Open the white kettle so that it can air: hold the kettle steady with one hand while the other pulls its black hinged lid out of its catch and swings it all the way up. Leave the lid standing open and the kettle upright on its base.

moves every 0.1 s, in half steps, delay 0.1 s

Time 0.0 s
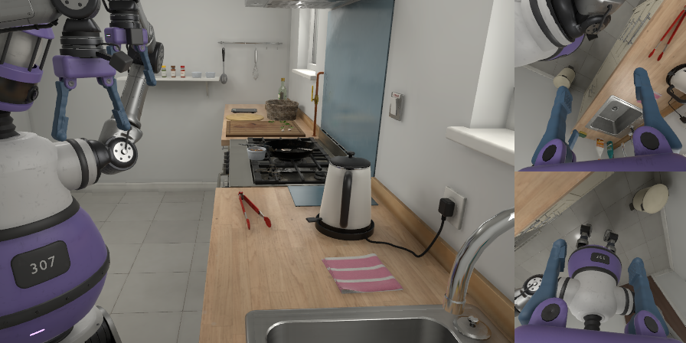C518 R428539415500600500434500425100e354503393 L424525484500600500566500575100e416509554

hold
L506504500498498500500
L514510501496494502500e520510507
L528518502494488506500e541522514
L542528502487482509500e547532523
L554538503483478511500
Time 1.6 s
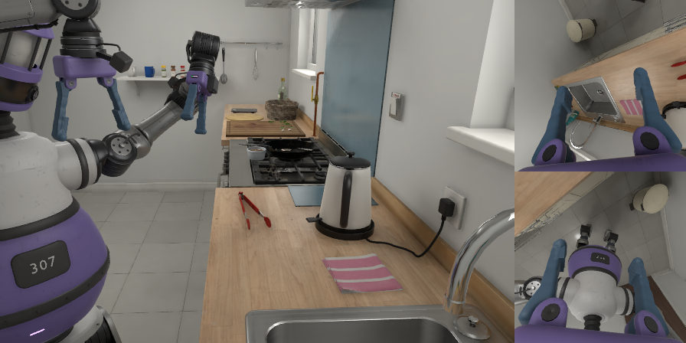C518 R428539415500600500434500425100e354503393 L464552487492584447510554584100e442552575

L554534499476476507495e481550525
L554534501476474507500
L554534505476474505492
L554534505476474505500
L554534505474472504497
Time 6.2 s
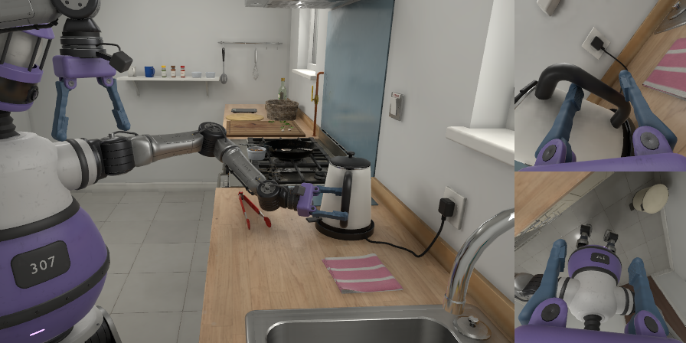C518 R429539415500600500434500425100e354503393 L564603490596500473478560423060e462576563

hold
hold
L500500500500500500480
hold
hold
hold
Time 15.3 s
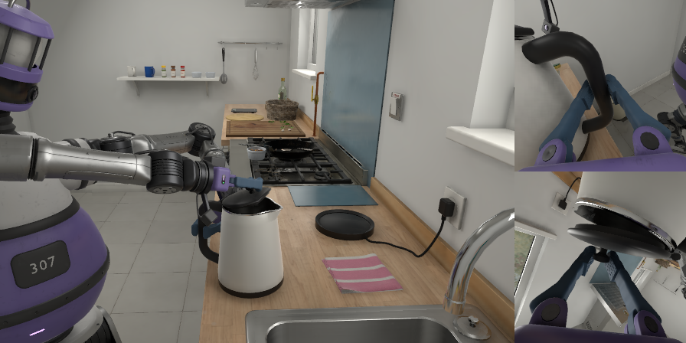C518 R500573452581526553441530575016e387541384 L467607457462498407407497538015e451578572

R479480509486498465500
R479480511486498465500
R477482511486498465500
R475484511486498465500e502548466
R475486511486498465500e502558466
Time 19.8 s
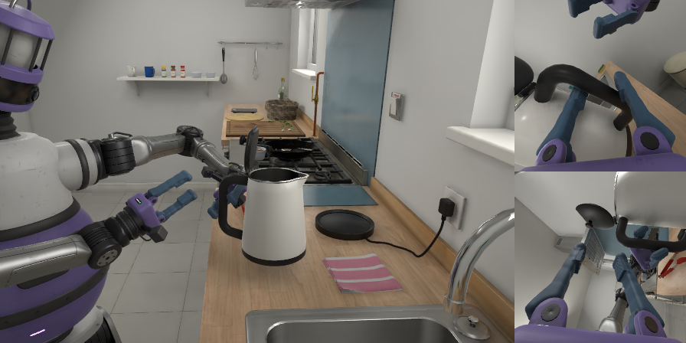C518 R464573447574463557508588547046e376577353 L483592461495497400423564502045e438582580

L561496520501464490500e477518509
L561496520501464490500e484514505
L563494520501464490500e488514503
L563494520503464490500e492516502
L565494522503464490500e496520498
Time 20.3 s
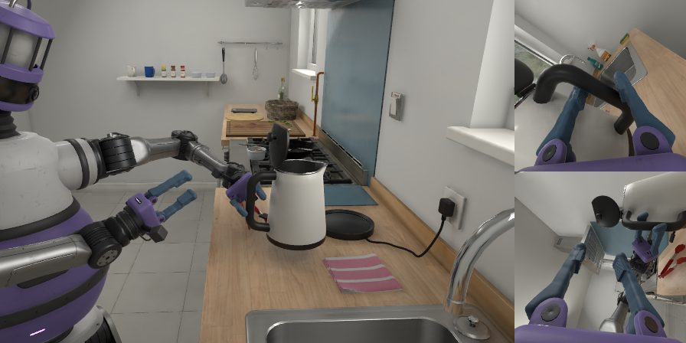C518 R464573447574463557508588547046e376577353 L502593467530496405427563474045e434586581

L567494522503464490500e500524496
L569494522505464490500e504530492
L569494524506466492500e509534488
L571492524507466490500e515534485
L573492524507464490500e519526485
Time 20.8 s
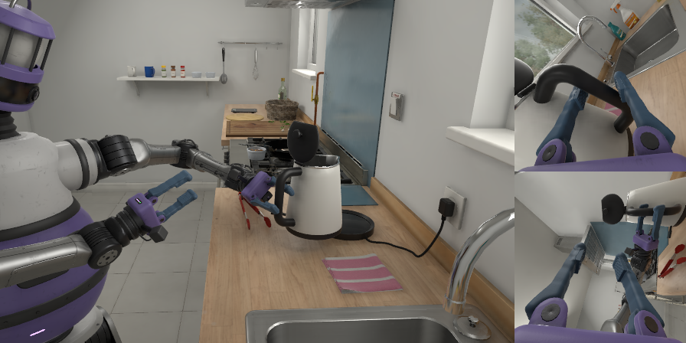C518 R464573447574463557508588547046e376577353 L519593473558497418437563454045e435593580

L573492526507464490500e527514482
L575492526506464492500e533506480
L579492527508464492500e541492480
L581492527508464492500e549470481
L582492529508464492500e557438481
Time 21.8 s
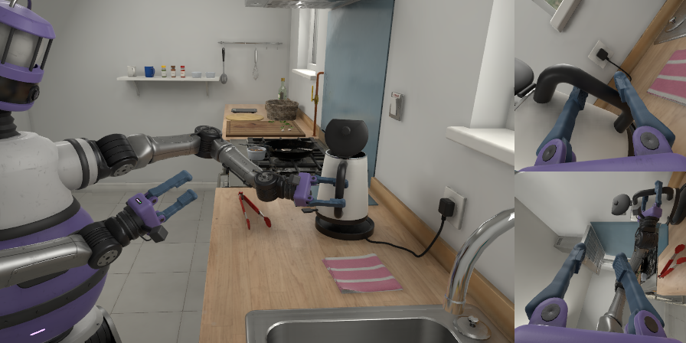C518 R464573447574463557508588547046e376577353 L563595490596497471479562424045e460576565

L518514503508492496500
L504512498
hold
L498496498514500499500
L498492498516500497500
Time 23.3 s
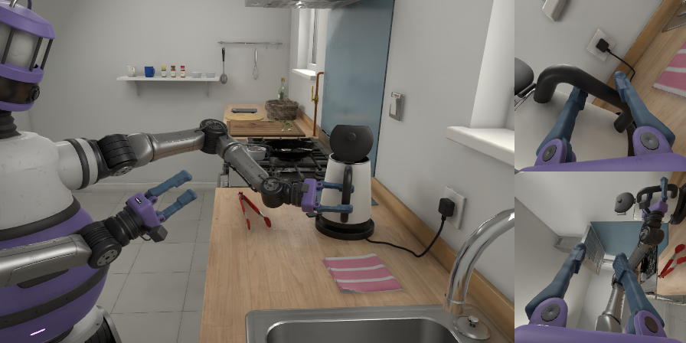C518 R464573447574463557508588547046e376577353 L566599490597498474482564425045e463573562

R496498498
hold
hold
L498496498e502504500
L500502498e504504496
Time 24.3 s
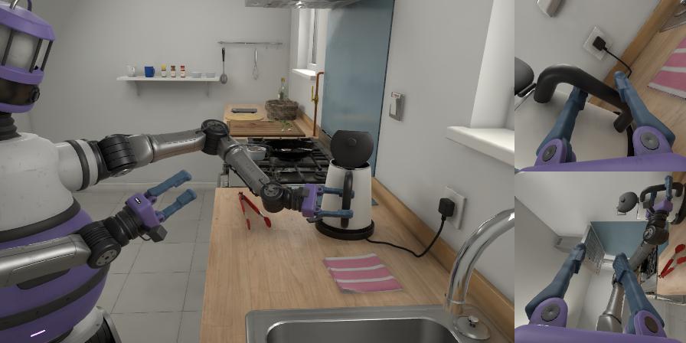C518 R464573447574463557508588547046e376577352 L566603490597497474481561423045e465573560

L498506502498500500500
hold
hold
hold
L496512502494500504521
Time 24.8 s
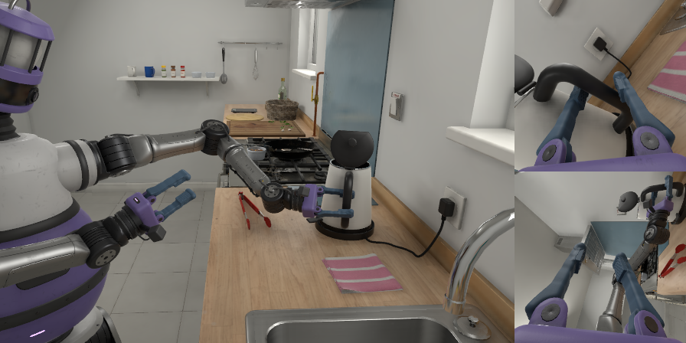C518 R463573447573463557508588547046e376577352 L566602490597497474481559422043e465573560

L494512502
L494510502
L494510502
L492504504
L488502505
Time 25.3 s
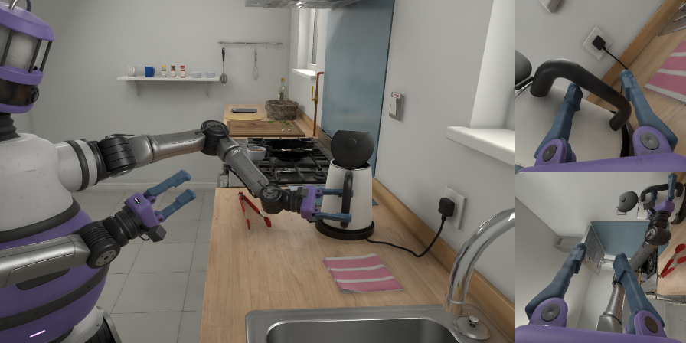C518 R463573447574463557508588547046e376577352 L565604490597497474480557420065e464574560

L471500508
L451502511
L433502518
L423502522e447522547
L427502522e456496538
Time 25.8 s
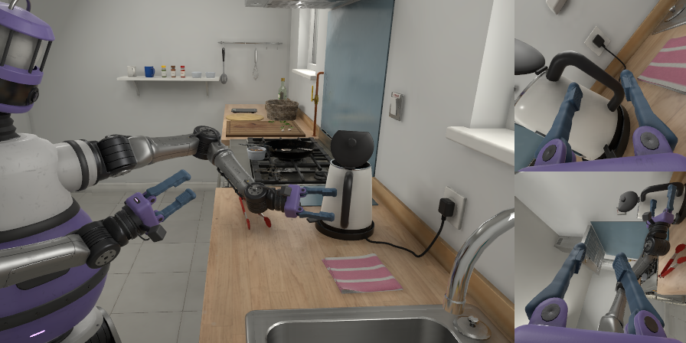C518 R463573447573463557508588547046e376577352 L550604494597498474480557420065e453581571

L437502516
L455500509
L476500507
L490502503
hold
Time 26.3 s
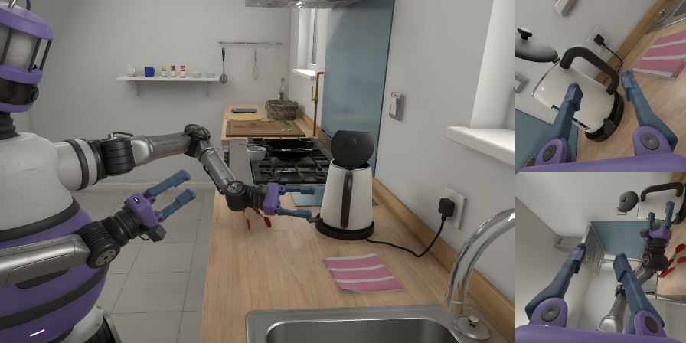C518 R463573447573463557508588547046e376577352 L539605497597498474480557420065e446580576

L500500500
hold
hold
R500500500
hold
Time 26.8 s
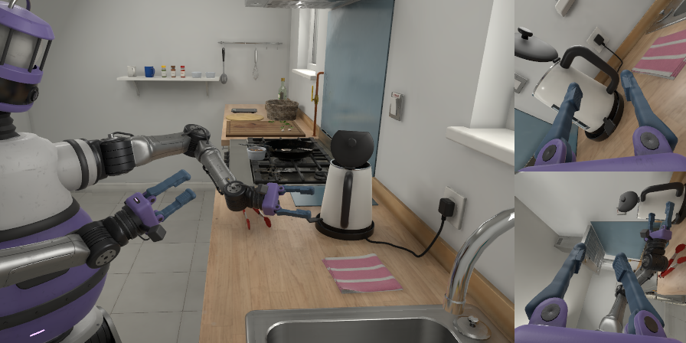C518 R463573447573463557508588547046e376577352 L539605497597498474480557420065e446580576

hold
hold
hold
hold
hold
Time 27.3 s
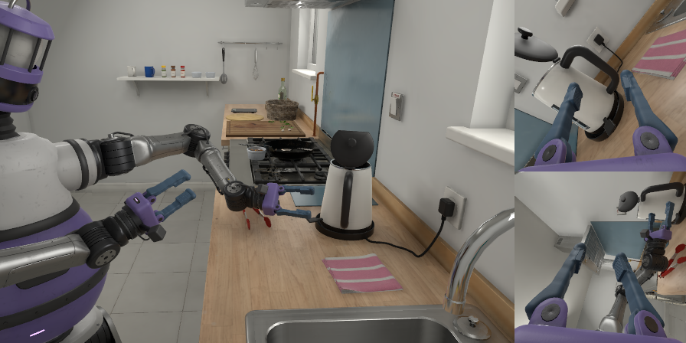C518 R463573447573463557508588547046e376577352 L539605497597498474480557420065e446580576

done
